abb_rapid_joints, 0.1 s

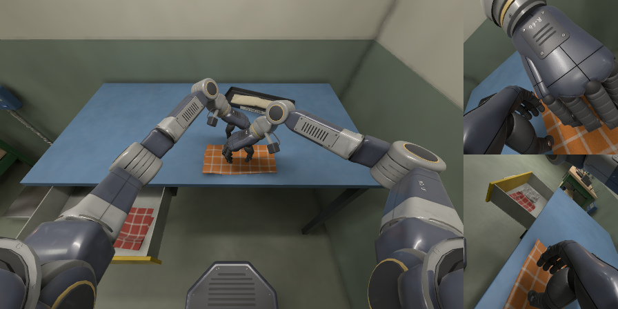R joints 31 74 -88 79 100 -63 -49, 492 -30 938, 0 0 -100, 0 100 0, 44, tips 15 17 124, 21 76 125, 4 76 125, -12 76 122, -28 78 110. L joints 2 67 -49 40 77 -79 -65, 597 -31 937, 0 1 -100, 1 100 1, 43, tips 15 -18 124, 21 -76 125, 4 -76 126, -12 -76 122, -28 -78 109. Torso joints 609. Base. Head 0 52. Camera 110 -6 1463, 61 0 -79, 0 -100 0
T_ROB_R: MoveAbsJ [30.8,73.9,-87.5,79.2,100.2,-62.8,-48.5], vmax, fine, tool0;
T_ROB_R: g_MoveTo 43.9;
T_ROB_R: Set_thumb [14.5,17.1,124.1];
T_ROB_R: Set_index [20.7,76.0,125.1];
T_ROB_R: Set_middle [4.1,76.0,125.0];
T_ROB_R: Set_ring [-12.4,76.3,121.9];
T_ROB_R: Set_little [-27.8,78.2,109.6];
T_ROB_L: MoveAbsJ [2.1,67.5,-49.1,40.4,77.5,-78.9,-64.8], vmax, fine, tool0;
T_ROB_L: g_MoveTo 43.4;
T_ROB_L: Set_thumb [14.6,-17.7,124.4];
T_ROB_L: Set_index [21.1,-76.0,125.2];
T_ROB_L: Set_middle [4.1,-76.2,125.6];
T_ROB_L: Set_ring [-12.3,-76.4,122.0];
T_ROB_L: Set_little [-27.8,-78.4,109.1];
Set_torso [608.9];
Set_base [0.0,0.0,0.0];
Set_head [0.0,52.0];

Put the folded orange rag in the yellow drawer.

T_ROB_R: MoveAbsJ [31.4,72.8,-87.7,78.9,100.0,-62.6,-49.8], vmax, fine, tool0;
T_ROB_R: g_MoveTo 44.2;
T_ROB_R: Set_thumb [14.7,16.9,124.1];
T_ROB_R: Set_index [20.7,76.1,125.1];
T_ROB_R: Set_middle [4.1,76.1,124.9];
T_ROB_R: Set_ring [-12.6,75.9,122.0];
T_ROB_R: Set_little [-27.9,77.9,109.6];
T_ROB_L: MoveAbsJ [1.4,67.2,-49.0,39.3,77.3,-78.1,-65.4], vmax, fine, tool0;
T_ROB_L: g_MoveTo 43.1;
T_ROB_L: Set_thumb [14.7,-17.5,124.4];
T_ROB_L: Set_index [21.1,-76.1,125.2];
T_ROB_L: Set_middle [4.1,-76.3,125.6];
T_ROB_L: Set_ring [-12.0,-75.6,122.1];
T_ROB_L: Set_little [-27.7,-77.7,109.0];
Set_base [0.0,0.8,0.0];
